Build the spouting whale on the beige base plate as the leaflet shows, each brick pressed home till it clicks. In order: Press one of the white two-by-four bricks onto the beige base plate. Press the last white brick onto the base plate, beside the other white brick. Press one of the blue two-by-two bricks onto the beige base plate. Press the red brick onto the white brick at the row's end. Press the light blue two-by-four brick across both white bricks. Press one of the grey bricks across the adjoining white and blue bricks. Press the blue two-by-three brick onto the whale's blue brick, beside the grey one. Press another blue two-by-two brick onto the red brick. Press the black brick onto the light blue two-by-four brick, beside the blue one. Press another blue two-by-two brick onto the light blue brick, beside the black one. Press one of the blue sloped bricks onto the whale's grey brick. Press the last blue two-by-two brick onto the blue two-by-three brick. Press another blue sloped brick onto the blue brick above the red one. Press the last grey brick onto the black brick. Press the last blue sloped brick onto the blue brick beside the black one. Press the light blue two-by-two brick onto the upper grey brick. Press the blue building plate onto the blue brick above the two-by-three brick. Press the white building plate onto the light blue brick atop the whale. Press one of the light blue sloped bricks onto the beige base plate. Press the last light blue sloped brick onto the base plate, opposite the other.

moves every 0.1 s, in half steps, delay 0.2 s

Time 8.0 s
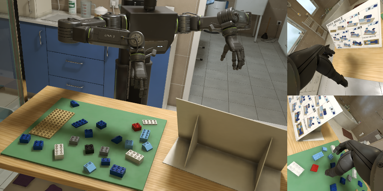C528 R512637510500600501518501402058t513503604i520574606m505574605r492534556l482532551e434591550 L606609544500600500464500593080t513510603i518411604m503410605r489410602l476412586e638581630

R492570382496550500500t500498500i500501500m500499500r500500501e588510468
R491572384496550500500r500500501l500500501e595532467
R493574385497550501500e602546470
R494574387497550501500
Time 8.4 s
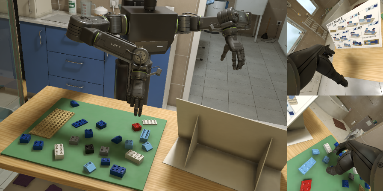C528 R512647494500600501494501400049t513510605i520571606m505572605r491534555l482533549e445587546 L606609544500600500464500593080t513510603i518411604m503410605r489410602l476412586e638581630

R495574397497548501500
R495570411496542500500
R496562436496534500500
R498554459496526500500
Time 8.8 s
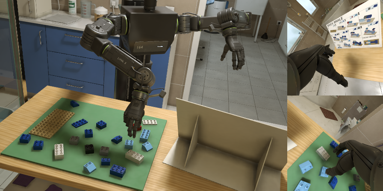C528 R510660473500600502464501407054t513506605i520572606m505572605r492534556l482533550e462595542 L606609544500600500464500593080t513510603i518411604m503410605r489410602l476412586e638581630

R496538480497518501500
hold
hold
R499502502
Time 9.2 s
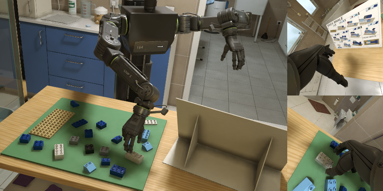C528 R510668464500600501451501413054t513506605i520572606m505572605r492534556l482533550e475604541 L606609544500600500464500593080t513510603i518411604m503410605r489410602l476412586e638581630

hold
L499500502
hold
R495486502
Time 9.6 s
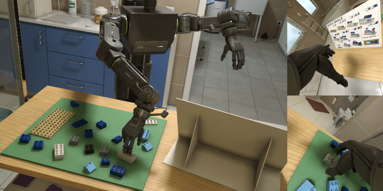C528 R510670463499600500448500415054t513506605i520572606m505572605r492534556l482533550e476605542 L606609544500600500464500593080t513510603i518411604m503410605r489410602l476412586e638581630

R488472501500498500500
R476474499
R463490497
R463508497500498500500
R474520498
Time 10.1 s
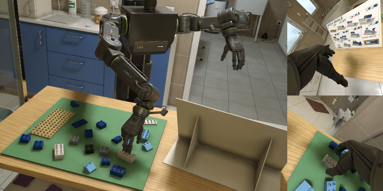C528 R509668463499600500448500414054t513506605i520572606m505572605r492534556l482533550e474603541 L606609544500600500464500593080t513510603i518411604m503410605r489410602l476412586e638581630

R486518502
hold
hold
hold
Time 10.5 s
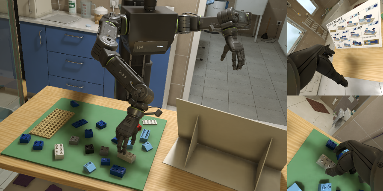C528 R504669463499600500449500414054t513506605i520572606m505572605r492534556l482533550e471604541 L606609544500600500464500593080t513510603i518411604m503410605r489410602l476412586e638581630

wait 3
R498498504
hold
hold
R496506503t500502500i500499500m500498500
R496518503t500505500i500496500m500495500
R498534504
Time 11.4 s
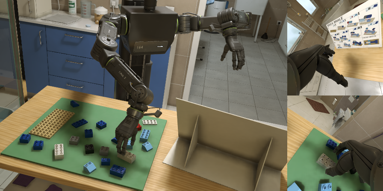C528 R504670463499600500449500414054t513506605i520572606m505572605r492534556l482533550e470604541 L606609544500600500464500593080t513510603i518411604m503410605r489410602l476412586e638581630

R498544504t500505500i500496500m500495500e520522505
R500536504t500504500i500495500m500495500
R498520504t500504500i500495500m500495500
Rt500504500i500495500m500495500
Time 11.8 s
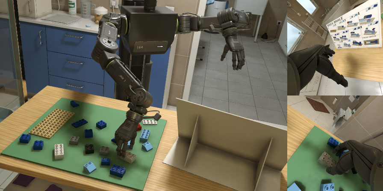C528 R504674463499600500449500414045t513511605i520568606m505567605r492534556l482533550e472607542 L606609544500600500464500593080t513510603i518411604m503410605r489410602l476412586e638581630

Rt500504500i500495500m500495500
Rt500504500i500494500m500495500
Rt500504500i500494500m500495500
Rt500505500i500494500m500495500
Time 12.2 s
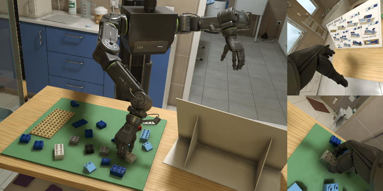C528 R504677463499600500449500414035t513515605i520563606m505562605r492534556l482533550e473608542 L606609544500600500464500593080t513510603i518411604m503410605r489410602l476412586e638581630

Rt500506499i500497499m500497499
R498496504t501518495i499492497m500492496r500500498l500500498
R498494504t502529490i498487495m500487494
Rt503531488i498485495m499486494r500500497l501500498
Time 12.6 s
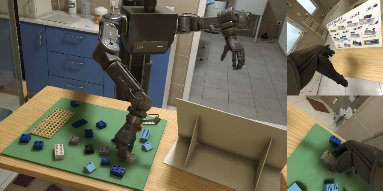C528 R504677463499600500449500414029t513517605i520558606m505558606r492534556l482533550e473608542 L606609544500600500464500593080t513510603i518411604m503410605r489410602l476412586e638581630

R498490504t503531488i498484495m499485494l501500498
R493470505500490500500r500500498
R480448508500478500500r500500498l500500498
R447438521500458500500r500500498l500500498
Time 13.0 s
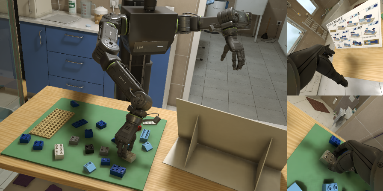C528 R504677463499600500449500414026t513519604i519558605m505557605r492534553l483533548e472607542 L606609544500600500464500593080t513510603i518411604m503410605r489410602l476412586e638581630

R411442534501442498500
R385460547501430498500r500500498l500501498
R369478556501424498500e322474556
R366492558501422498500e335482572
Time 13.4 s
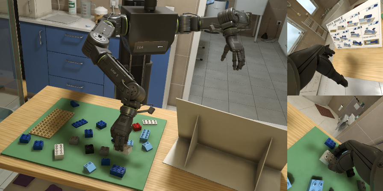C528 R497669465499600500466499406026t513519604i519558605m505557605r492533551l482533546e457600542 L606609544500600500464500593080t513510603i518411604m503410605r489410602l476412586e638581630

R363498559501420498500r500501498l500501499
R363502559501420498500
R363502559501420498500
R362504556501420498500
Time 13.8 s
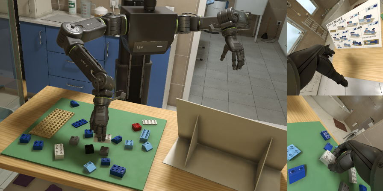C528 R477666473499600500507500400026t513519604i519558605m505557605r492534549l482534544e430597552 L606609544500600500464500593080t513510603i518411604m503410605r489410602l476412586e638581630

R361502556498420499500
R361502554498420499500r500501499l500501499
R361500554497420496500
R363500555497420496500
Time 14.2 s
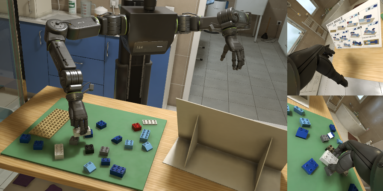C528 R455667483499600501549502413026t513519604i519558605m505557605r492534548l482535543e413599566 L606609544500600500464500593080t513510603i518411604m503410605r489410602l476412586e638581630

R367500552497420496500
R378506548497426496500
R393514545499434497500
R425524534499448497500
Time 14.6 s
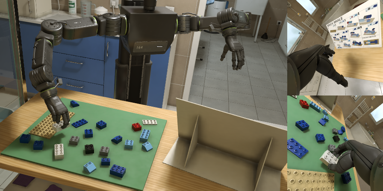C528 R436668490499600501577501437026t513519604i519558605m505557605r492535547l482536543e407602573 L606609544500600500464500593080t513510603i518411604m503410605r489410602l476412586e638581630

R454530522498464499500
R479526510500480500500
hold
hold
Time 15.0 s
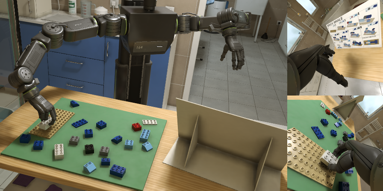C528 R420671496500600500594500467026t513519604i519558605m505557605r492535547l482536542e409605570 L606609544500600500464500593080t513510603i518411604m503410605r489410602l476412586e638581630

R500500504
hold
hold
R500498500499496502500
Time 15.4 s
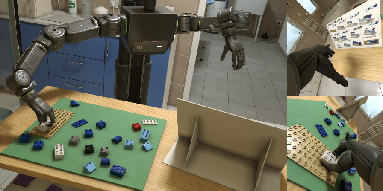C528 R418674497500600500596500472026t513519604i519558605m505557605r492535547l482536542e411606569 L606609544500600500464500593080t513510603i518411604m503410605r489410602l476412586e638581630

R501498498499492502500
R501500498
R500502500
R499506502
R501508503t502530489i499484495r499501500
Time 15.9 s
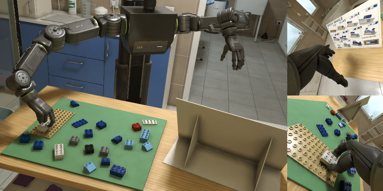C528 R418674497500600500597500475026t513519604i519558605m505557605r492535547l482536542e412606568 L606609544500600500464500593080t513510603i518411604m503410605r489410602l476412586e638581630

R501512503
R501518503
R501526503
R501532503
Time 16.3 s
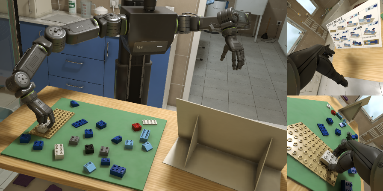C528 R418675497499600499597500476026t513519604i519558605m505557605r492536547l482536542e413607567 L606609544500600500464500593080t513510603i518411604m503410605r489410602l476412586e638581630

hold
hold
R499508502e503498495
R499496502e499488502
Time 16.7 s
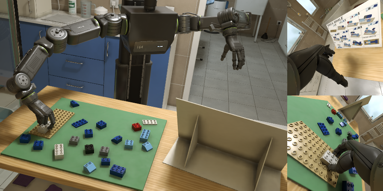C528 R418677497499600499597500475026t512519604i519557605m505557604r491536547l482536542e414608566 L606609545500600500464500593080t513510603i518411604m503410605r489410602l476412586e638581629

R499494502
hold
hold
hold
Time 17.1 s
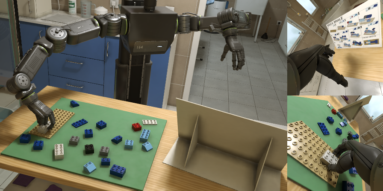C528 R418677497499600499597501476026t513519604i519557605m505557604r491536547l482536542e413607566 L606609544500600500464500593080t513510603i518411604m503410605r489410602l476412586e638581629

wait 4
R503496504
hold
hold
hold
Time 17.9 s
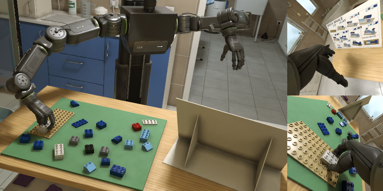C528 R418676497499600500597500476026t513519604i519557605m505557604r491536547l482536542e413607566 L606609544500600500464500593080t513510603i518411604m503410605r489410602l476412586e638581630

R503496504t502524493i499488497m500489496
Rt500508498i500496499m500496499
R501494503t500499500i500501500m500501500
R501494503t500499500
R501494503t500499500i500502500m500502500
Rt500499500i500502500m500502500
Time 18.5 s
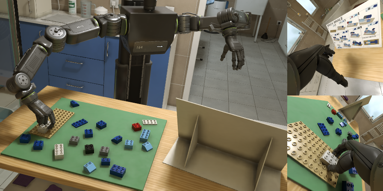C528 R418676497499600500597501476029t513516605i520558605m505558605r491536547l482536542e413606567 L606609544500600500464500593080t513510603i518411604m503410605r489410602l476412586e638581630

Rt500495499i500506500m500506500r500499501l500499501
R501494503t500491499i500511500m500511500l501497502
R501474503500506500500t500491500i500511500m500511500r500499505l501497504
R503454499501516498500r500499504l500500504
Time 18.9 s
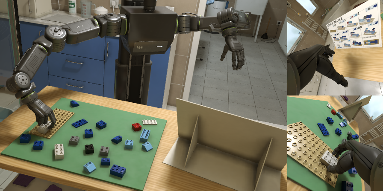C528 R418676497499600500597501476034t513515604i520561605m505561605r491536547l481535543e413606567 L606609544500600500464500593080t513510603i518411604m503410605r489410602l476412586e638581630

R508448493504536497500l500500503
R513454482505558498500r500499503l501499502
R520466474506574496500l501499502
R526476466507582495500t500501500r500499502
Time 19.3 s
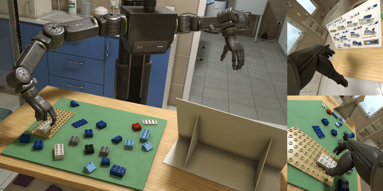C528 R419670496500600501594500465054t513506604i520572605m505572605r491534552l482533547e410604569 L606609544500600500464500593080t513510603i518411604m503410605r489410602l476412586e638581630

R528484462505584494500r500500502l500500501
R529488461504586493500l500500501
R529492461502586492500
R529494461502586492500
